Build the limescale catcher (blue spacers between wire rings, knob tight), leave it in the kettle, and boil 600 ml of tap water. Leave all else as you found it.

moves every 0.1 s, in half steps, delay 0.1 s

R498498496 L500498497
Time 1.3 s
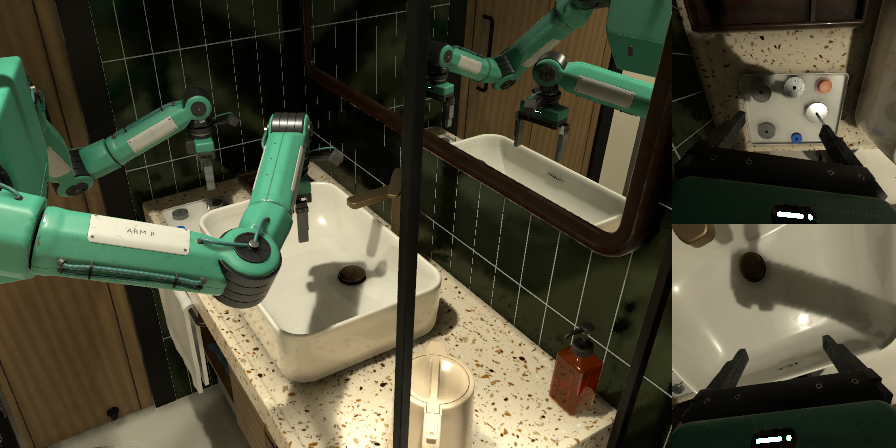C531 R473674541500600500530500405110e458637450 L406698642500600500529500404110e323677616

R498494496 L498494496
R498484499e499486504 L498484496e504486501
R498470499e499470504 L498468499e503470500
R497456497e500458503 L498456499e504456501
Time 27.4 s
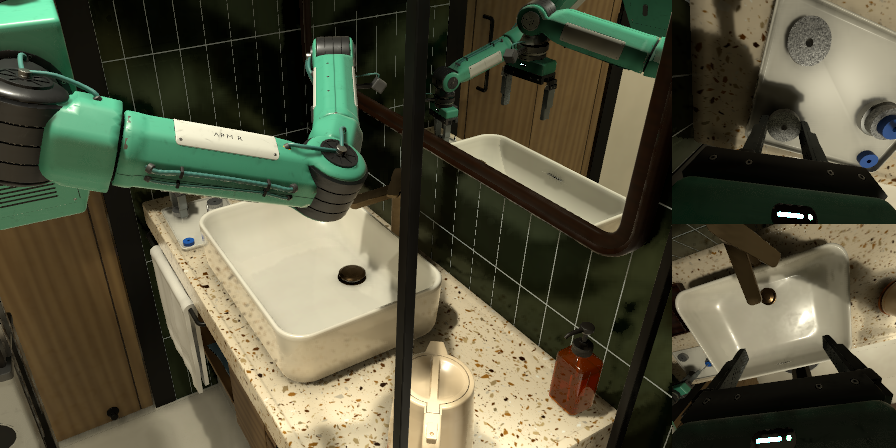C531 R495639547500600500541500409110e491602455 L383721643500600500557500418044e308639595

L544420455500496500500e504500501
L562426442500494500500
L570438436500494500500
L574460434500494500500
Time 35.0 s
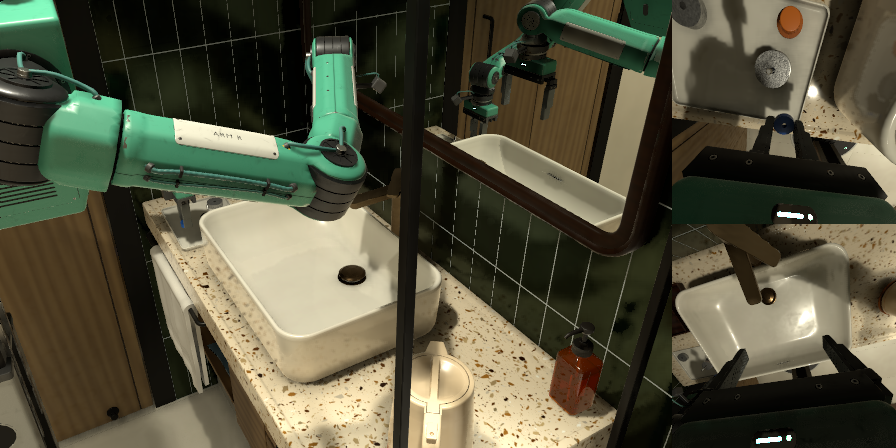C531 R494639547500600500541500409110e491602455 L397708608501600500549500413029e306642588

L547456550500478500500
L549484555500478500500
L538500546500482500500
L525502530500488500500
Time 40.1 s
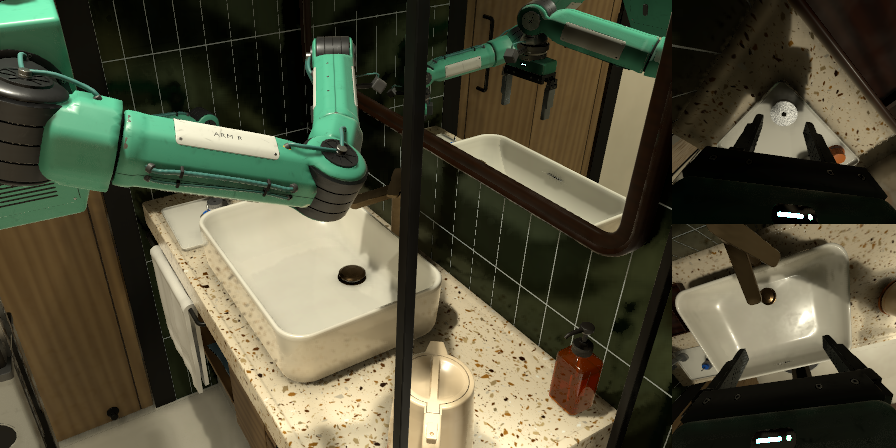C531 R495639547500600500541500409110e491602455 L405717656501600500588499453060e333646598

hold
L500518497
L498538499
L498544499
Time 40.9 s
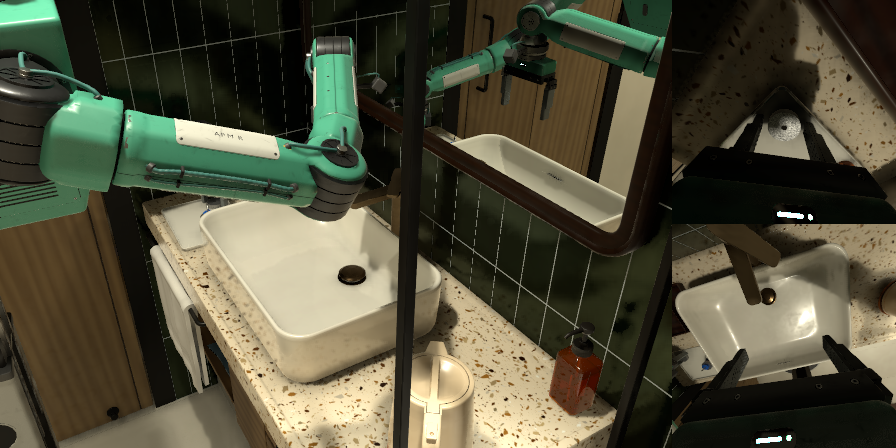C531 R495639547500600500541500409110e491602455 L405727657501600500588500453060e337648597

L498498496500500500482
hold
hold
hold
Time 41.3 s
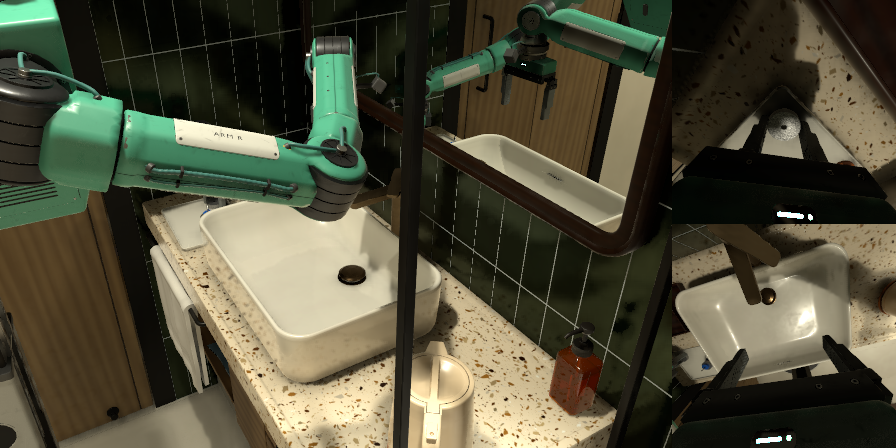C531 R495639547500600500541500409110e491602455 L405727657501600500588499453045e337648597

hold
L498496499500500500496
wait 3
L500472497
L501446493
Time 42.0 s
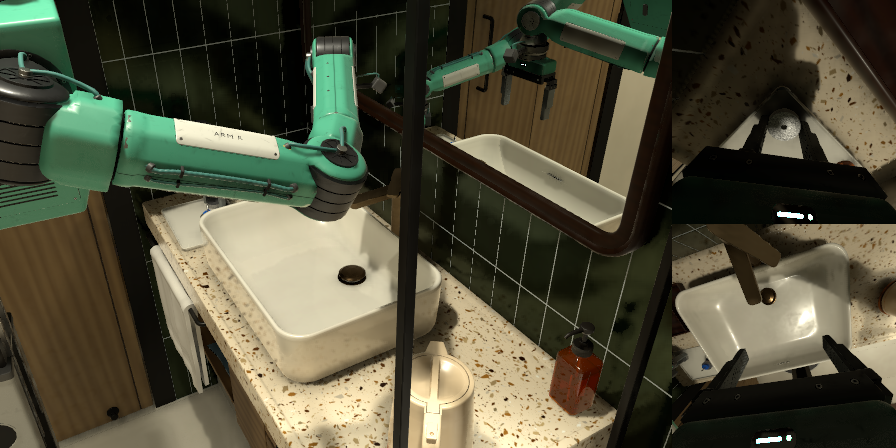C531 R495639547500600500541500409110e491602455 L405725657500600500588499453045e336648597

L500428474500508500500
L499426453500516500500
L503434433500524500500
L504444418500528500500
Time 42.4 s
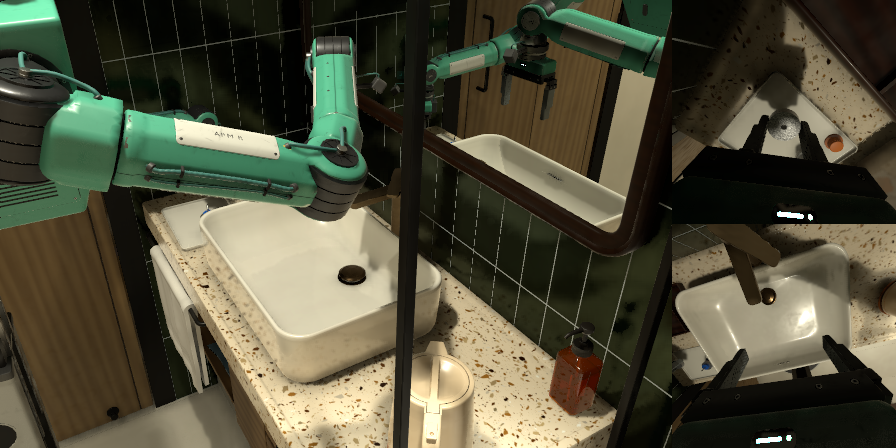C531 R495639547500600500541500409110e491602455 L405711649501600500583500444045e328646597

L505454411500530500500
L506462410500530500500
L506478413499528502500
L504494418499524502500
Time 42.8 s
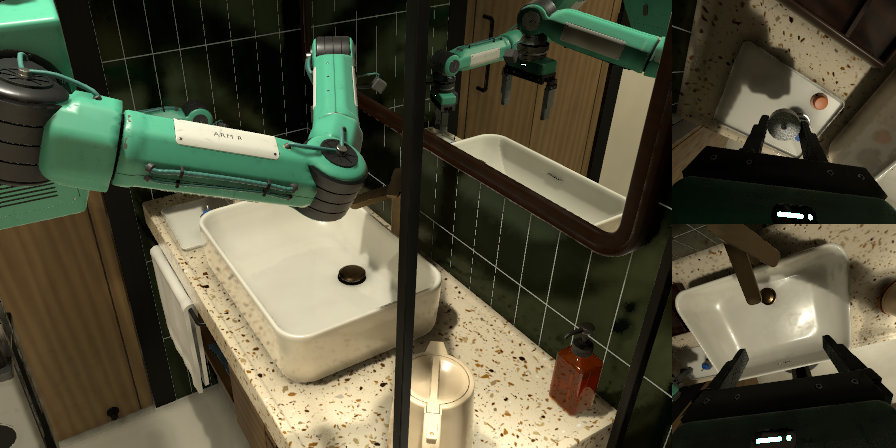C531 R495639547500600500541500409110e491602455 L407703631500600501570500428045e321645595

L503504436500516500500
L502504456500510500500
L502502476
hold
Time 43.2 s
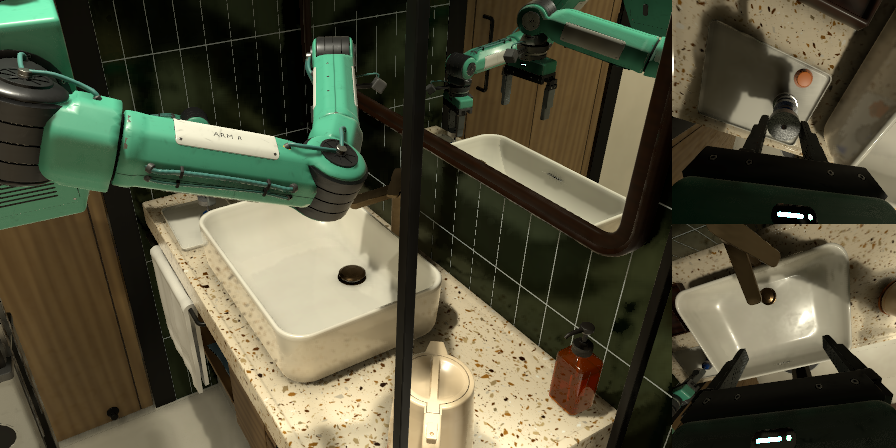C531 R495639547500600500541500409110e491602455 L407704621500600501563500422045e319646592

hold
hold
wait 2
L500502497
L500506497
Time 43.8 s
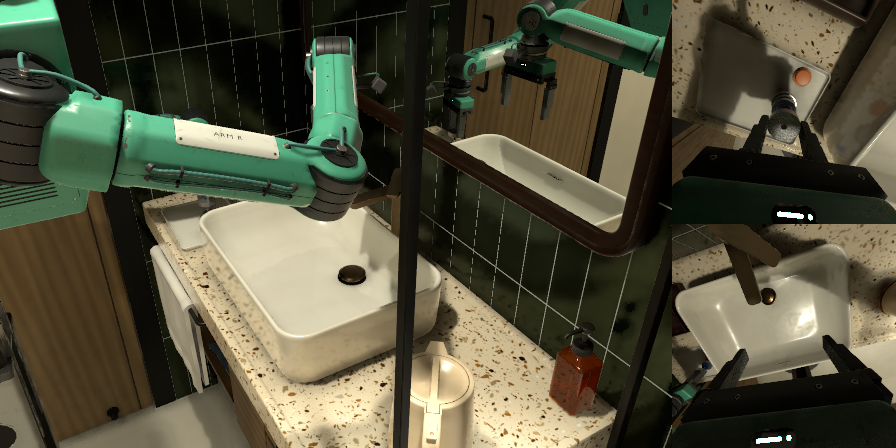C531 R495639547500600500541500409110e491602455 L407705621500600500563500423045e319646592

L497508497
L497508497
L498508496
L500506497
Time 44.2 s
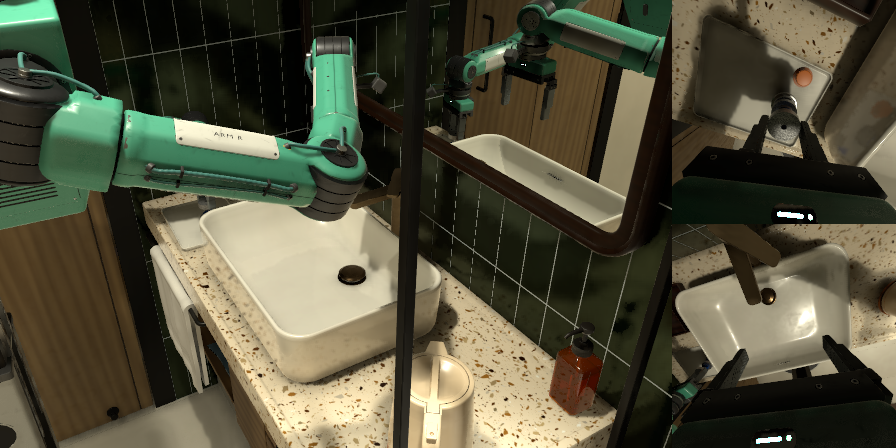C531 R495639547500600500541500409110e491602455 L407707621500600500563500423045e319646592

hold
hold
hold
L500508497
L498520499
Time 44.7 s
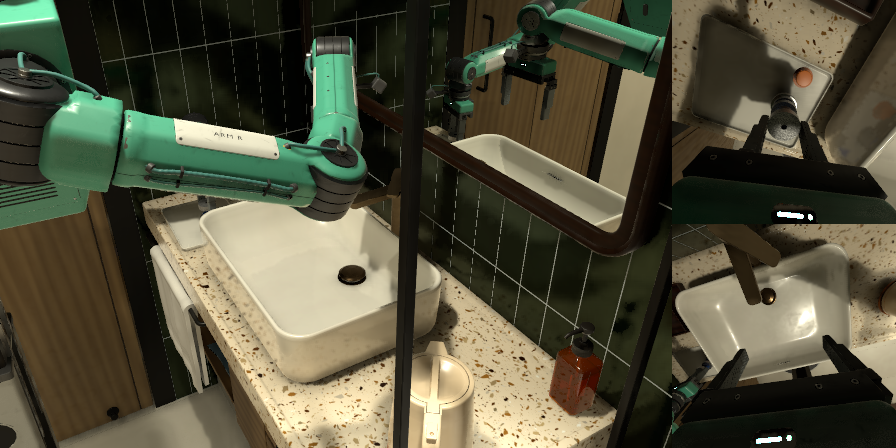C531 R495639547500600500541500409110e491602455 L407708621500600500563500423045e319647591

L498522499
L497520497
hold
hold
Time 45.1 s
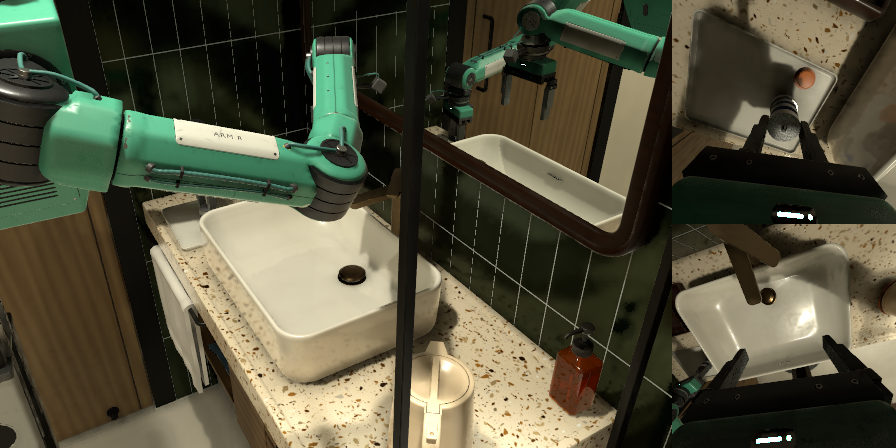C531 R495639547500600500541500409110e491602455 L407712621500600500563500423045e320647590

L500498497
hold
L500498497500502500512
hold
hold
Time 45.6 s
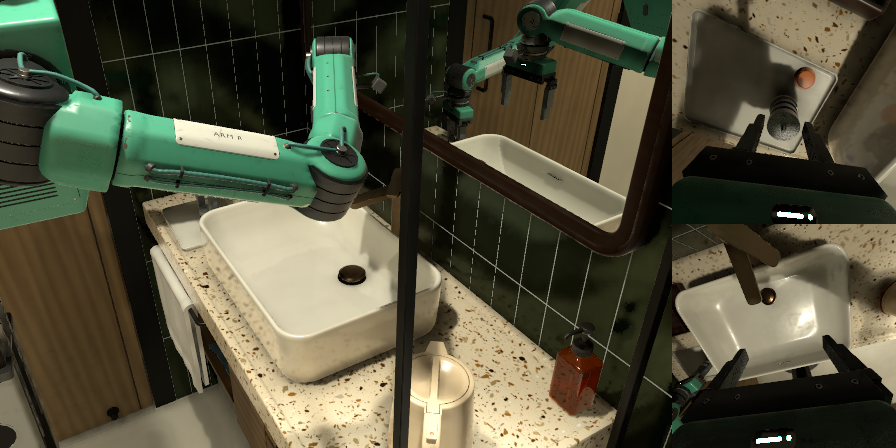C531 R495639547500600500541500409110e491602455 L407712621500600500563500422057e320647591

hold
L498492499
L501468498
L508446499500498500497
L541454510500494500500
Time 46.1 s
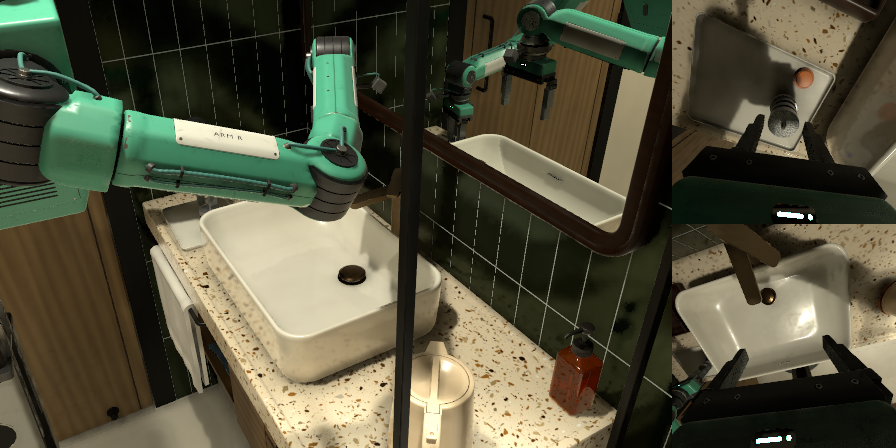C531 R495639547500600500541500409110e491602455 L408707622500600500563500422054e320646592

L572482519500490500489
L576520520500488500500
L558548514500490500500
L529554505500494500500
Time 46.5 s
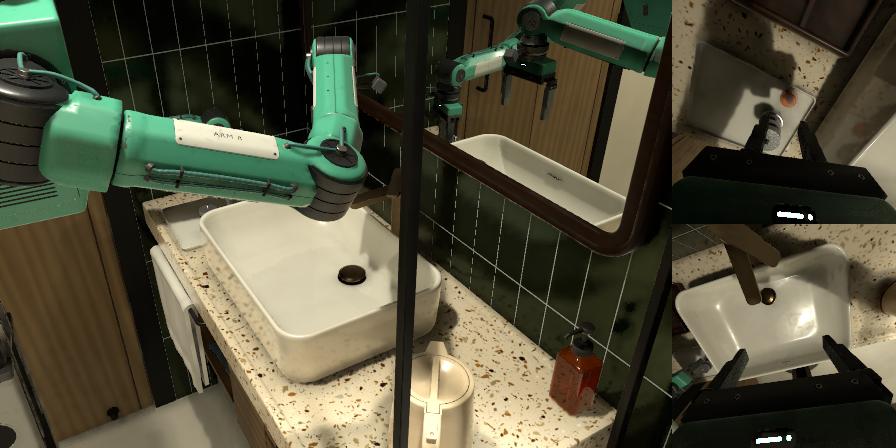C531 R495640547500600500541500409110e491602455 L422710626500600500569500427043e334650593

L508540499
L498520499
L497506497501500498500
hold
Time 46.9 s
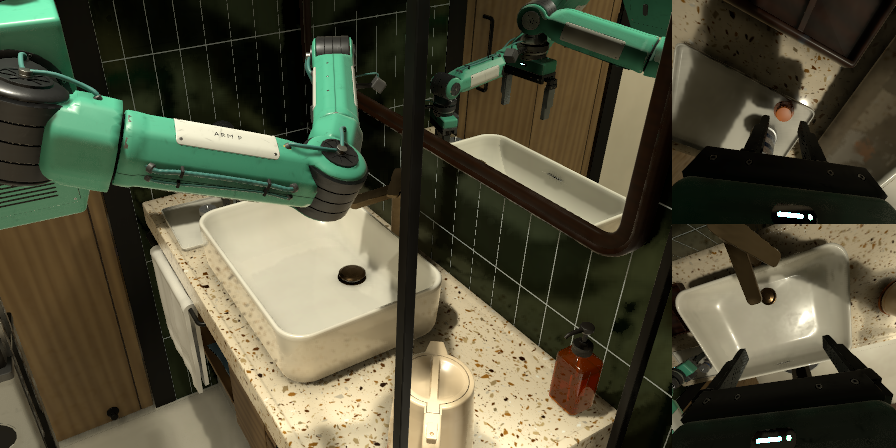C531 R494639547500600500541500409110e491602455 L423715626500600500569500428043e337651592

L500498497
hold
hold
hold
L500518497
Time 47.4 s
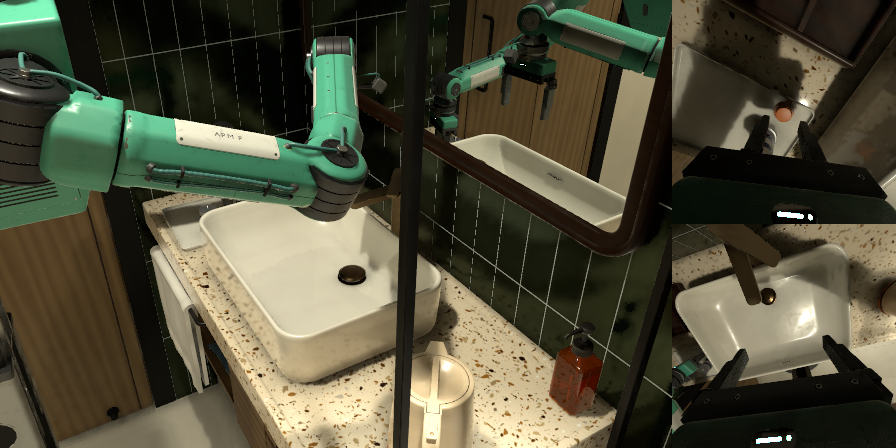C531 R495639547500600500541500409110e491602455 L423716626500600500569500428043e337651592

L500540500
L500546500
L500536500
L498520499
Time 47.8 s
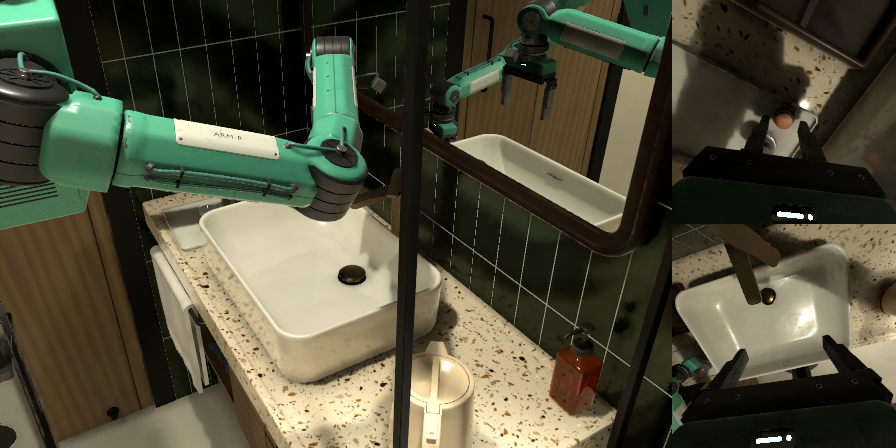C531 R495639547500600500541500409110e491602455 L424723626500600500569500428043e339653590

hold
hold
L500496497500500500477
hold
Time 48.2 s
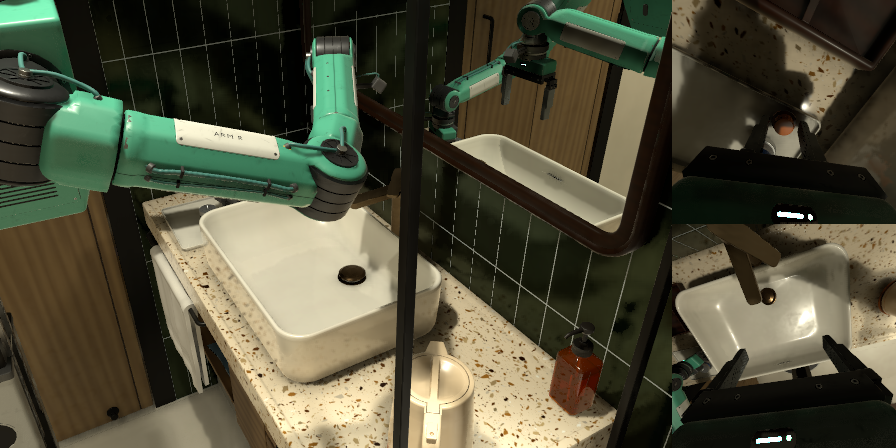C531 R495639547500600500541500409110e491602455 L423725626500600500569500428043e339653590

hold
hold
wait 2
L498474496
L498448496
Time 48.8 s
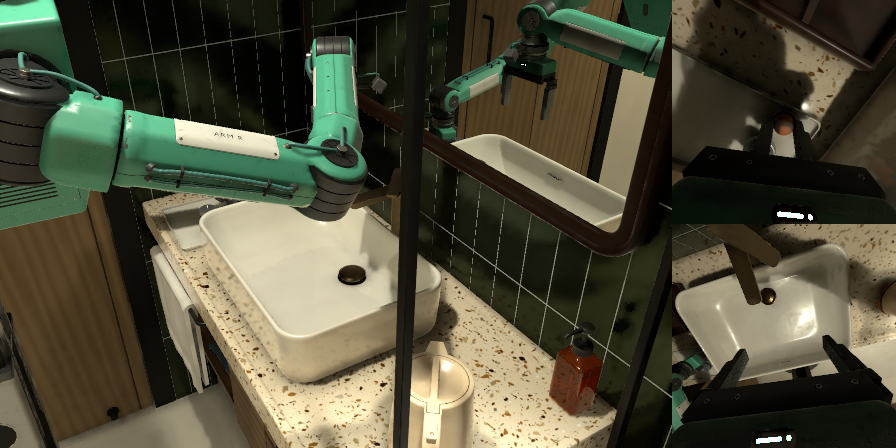C531 R495639547500600500541500409110e491602455 L424725626500600500569500428028e339653590

L497424497
L493412497
L476414491500504500500
L457426486500508500500
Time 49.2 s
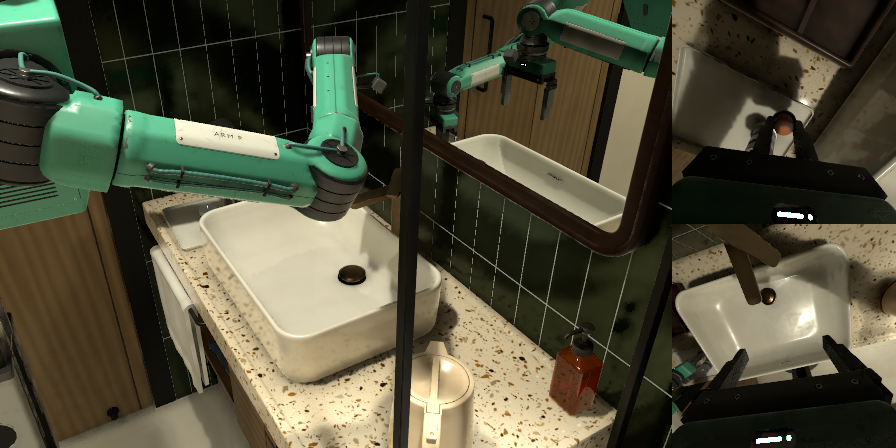C531 R495639547500600500541500409110e491602455 L423709626501600500569500428028e334650594

L441458478500510500500
L435486479500510500500
L444502480499508502500
L462502487
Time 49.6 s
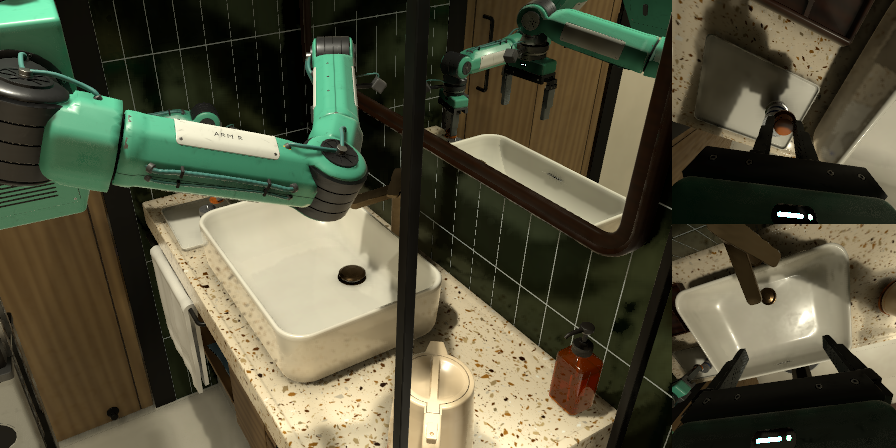C531 R494639547500600500541500409110e491602455 L411702622501600500564500423028e321646593

L482502491500502500500
L494500495
hold
hold
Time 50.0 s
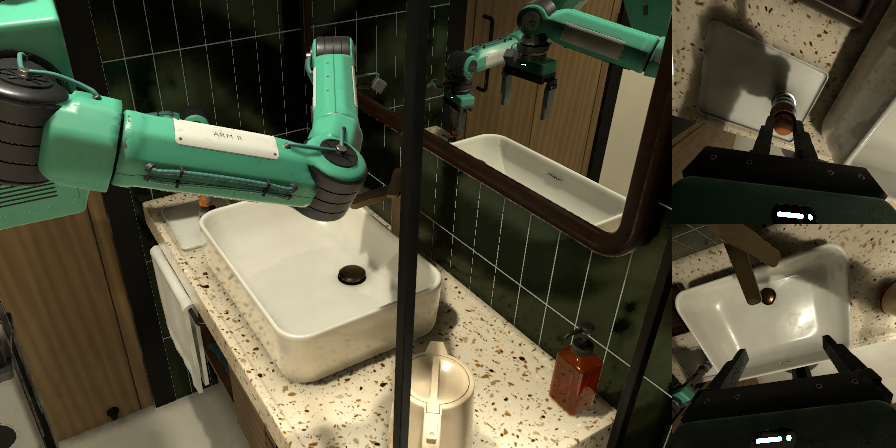C531 R495639547500600500541500409110e491602455 L407702621501600500563500422028e318645593

hold
hold
L500502500
L502504501
L501506498
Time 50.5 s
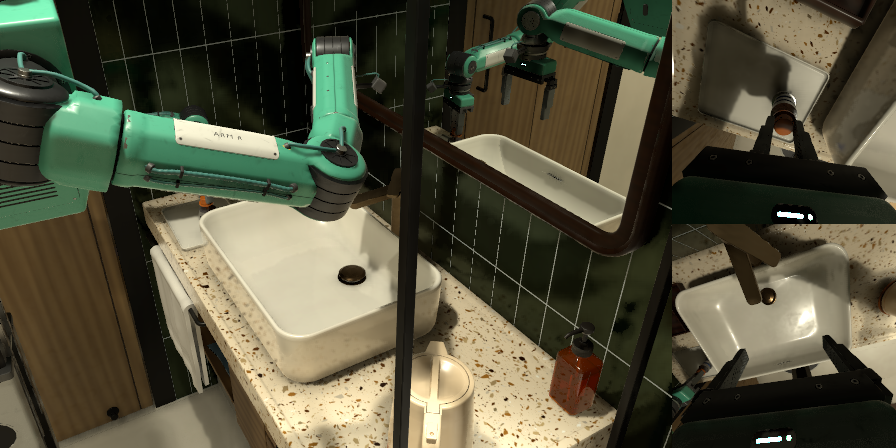C531 R495639547500600500541500409110e491602455 L407703622500600500563500422028e319645593

L500508497
L500508497
L500508497
hold
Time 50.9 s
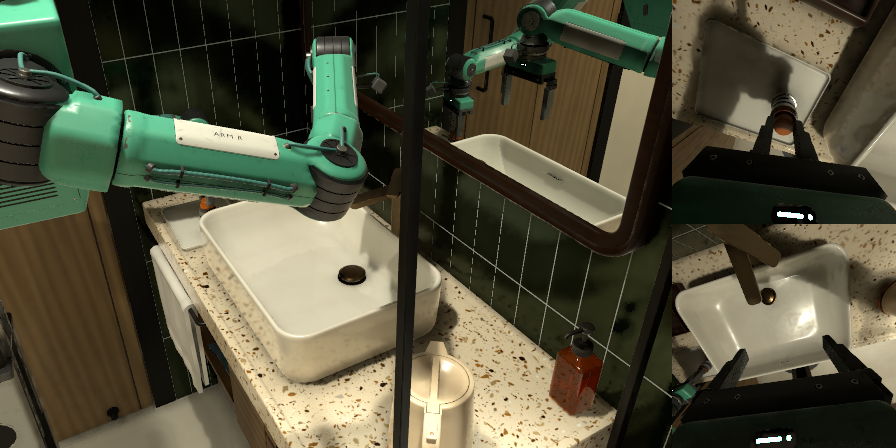C531 R495639547500600500541500409110e491602455 L408705622501600500563500422028e319646592

hold
hold
L498502499
L498508499
L500512497
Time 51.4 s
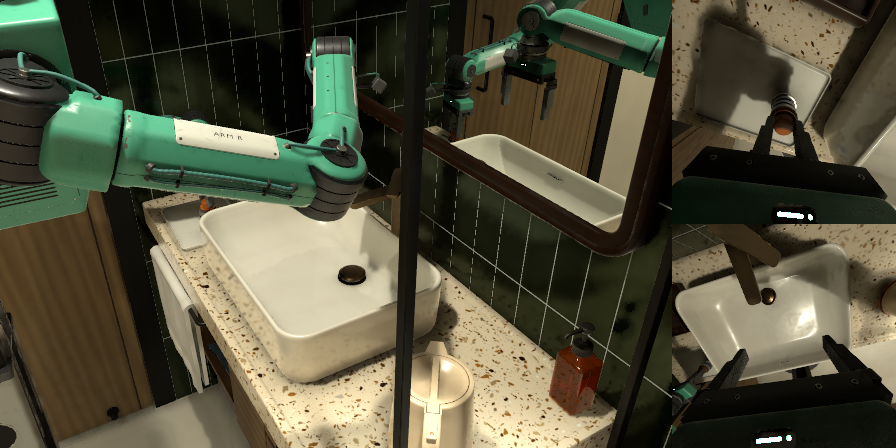C531 R495639547500600500541500409110e491602455 L408706622501600500563500422028e319646592

L498512496500508500500
L500514497500544500500
L500514497500582500500
L498512499499604502500e494458552
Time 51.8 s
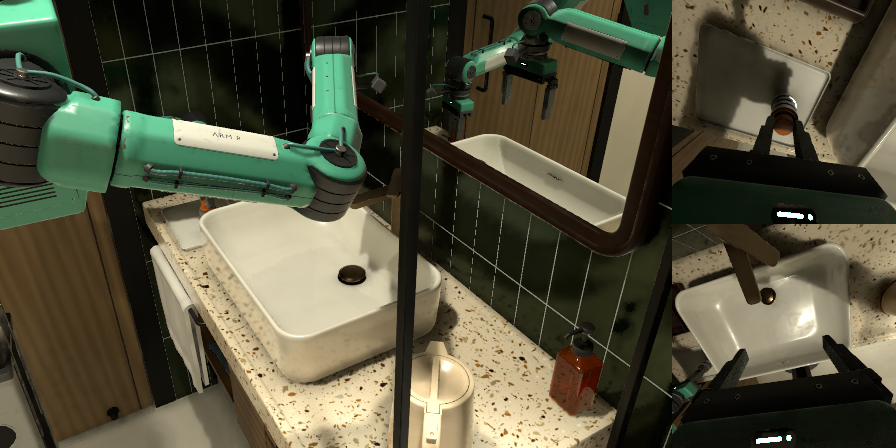C531 R494639547500600500541500409110e491602455 L408707622501600501546500411028e318642597

L498512499499610502500
L498510499502610501500
L498510499502610501500
L497510500502612501500
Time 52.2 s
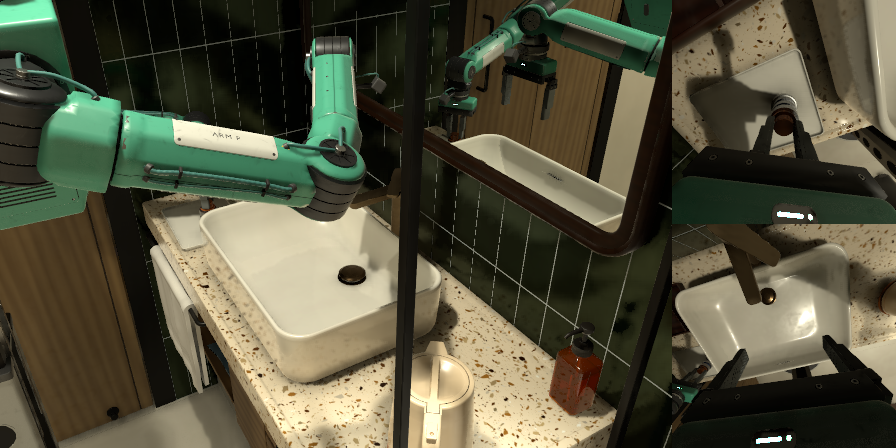C531 R494639547500600500541500409110e491602455 L408707621500600500471500404028e318632608

L497510500500610500500
L497510500500610500500
L497510500500610500500e511470527
L499508502502608501500e512474523
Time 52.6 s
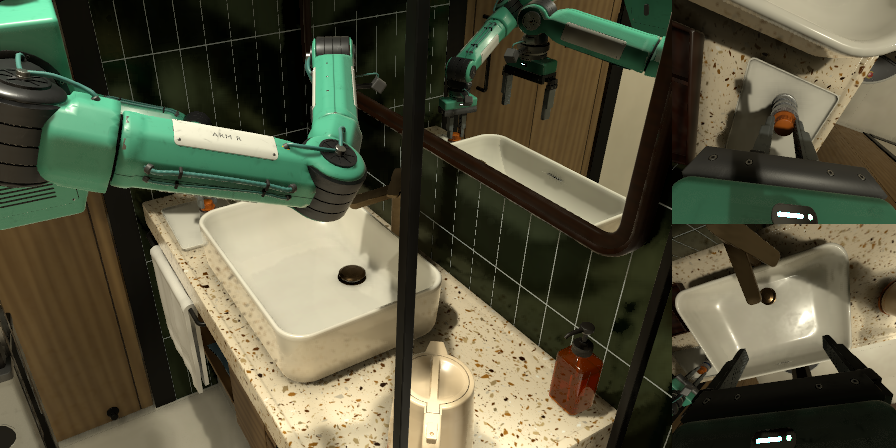C531 R494639547500600500541500409110e491602455 L408707621500600500412500453028e319623616

L499508502502610501500e512476523
L499508502502612501500
L497510500500610500500
L499508502500610500500
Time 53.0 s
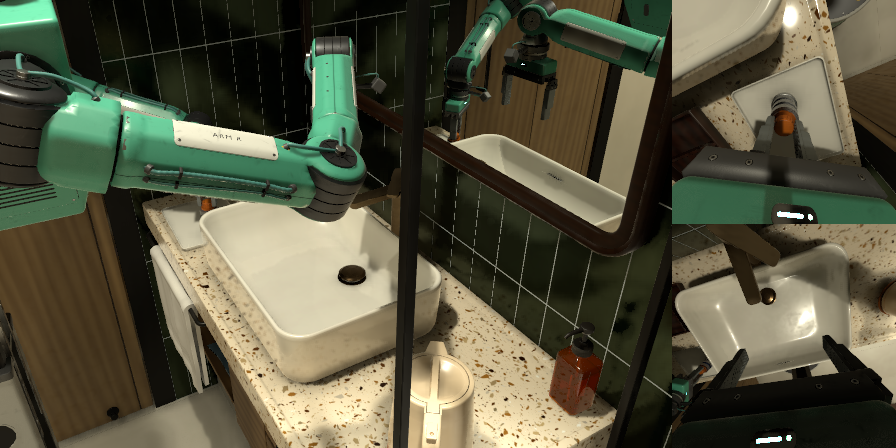C531 R494639547500600500541500409110e491602455 L408707621500600500404500529028e321616622

L499508502500610500500
L500508500502610501500
L497508500502604501500
L498508499502566501500
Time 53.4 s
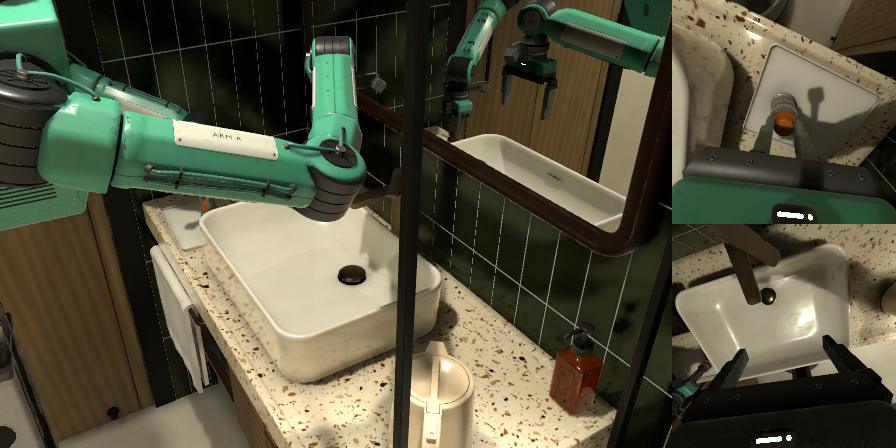C531 R494639547500600500541500409110e491602455 L408707621500600500452500587028e324611625

L498508499500528500500
hold
hold
L498502499
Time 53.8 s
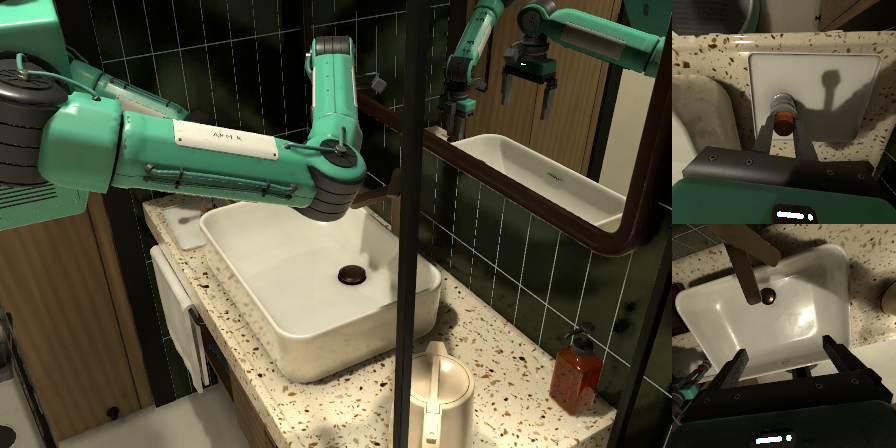C531 R494639547500600500541500409110e491602455 L408707622500600500471500596028e324611626

L498498499500500500516
hold
L498496496
L498496496
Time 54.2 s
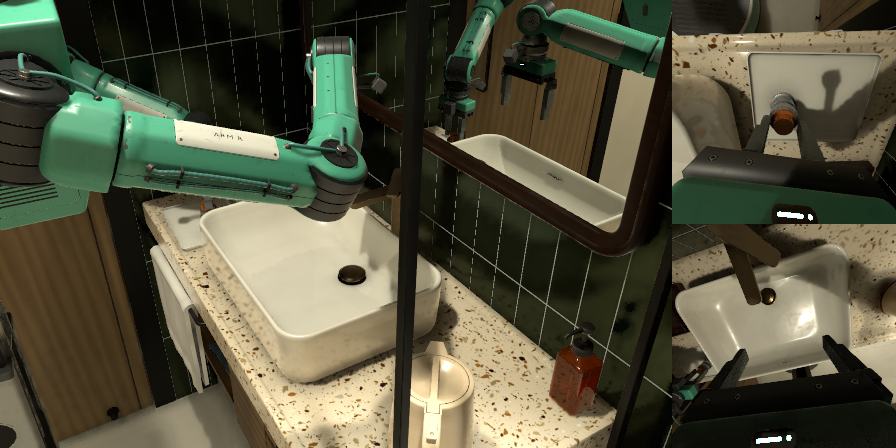C531 R495640547500600500541500409110e491602455 L408707622500600500471500596044e324610626

hold
L501496498
L503494497500492500500
L501496498500454500500
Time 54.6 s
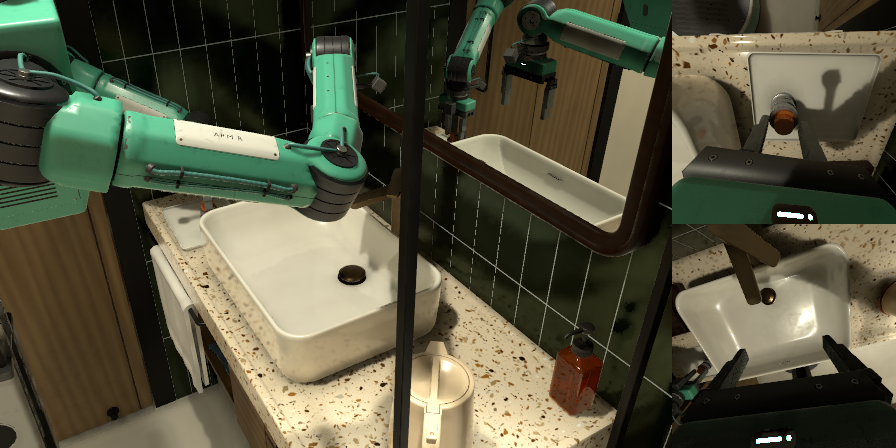C531 R495639547500600500541500409110e491602455 L408707622500600500470500596044e324610626

L500498497501412498500e494524485
L500498497501388498500
L498498496500384497500
L498498499500382500500
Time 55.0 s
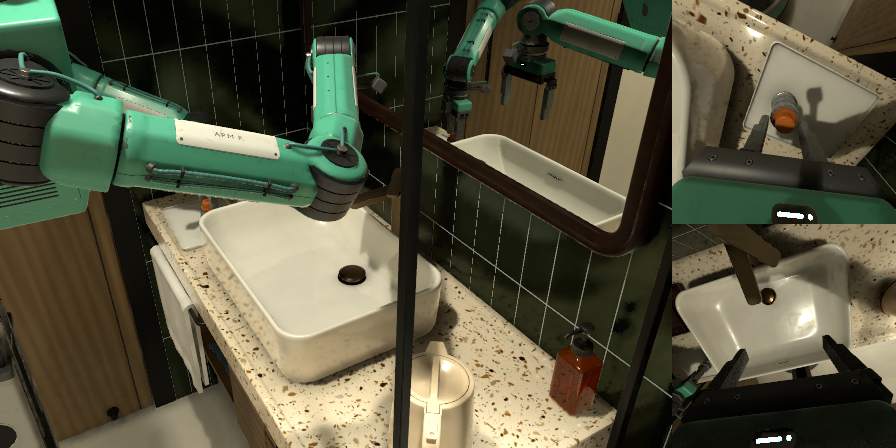C531 R495639547500600500541500409110e491602455 L408707622501600500420500560044e322614623

L500498497500384500500e492536475
L500498497500384500500
L498498496501384498500
L500498497501384498500
